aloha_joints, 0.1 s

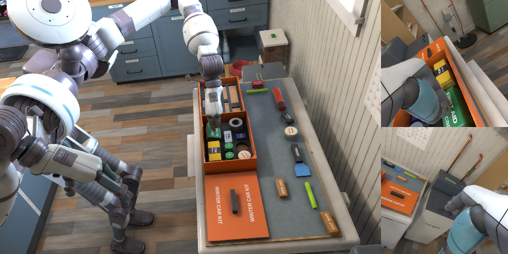R joints 16 76 63 129 91 -107 27, 426 -503 418, 0 -1 -100, 100 0 0, 119, tips 21 -14 152, 30 130 154, 6 130 155. L joints 133 51 -121 120 97 -32 -13, 597 76 80, 1 -1 -100, -26 96 -1, 0, tips 21 -49 153, 25 -63 155, 9 -55 81. Torso joints 436. Base. Camera 800 -865 1018, -22 69 -69, 97 19 -13
[2.324, 0.882, -2.110, 2.101, 1.701, -0.553, -0.228, 0.00, 0.021, -0.049, 0.153, 0.025, -0.063, 0.155, 0.009, -0.055, 0.081, 0.283, 1.328, 1.097, 2.243, 1.587, -1.860, 0.467, 1.00, 0.021, -0.014, 0.152, 0.030, 0.130, 0.154, 0.006, 0.130, 0.155, 0.436, 0.000, 0.000, 0.000]

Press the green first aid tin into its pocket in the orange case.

[2.319, 0.879, -2.115, 2.105, 1.699, -0.559, -0.225, 0.00, 0.022, -0.058, 0.150, 0.026, -0.056, 0.152, 0.009, -0.056, 0.079, 0.284, 1.330, 1.098, 2.242, 1.588, -1.859, 0.467, 1.00, 0.021, -0.014, 0.152, 0.030, 0.130, 0.154, 0.006, 0.130, 0.155, 0.436, 0.000, 0.000, 0.000]
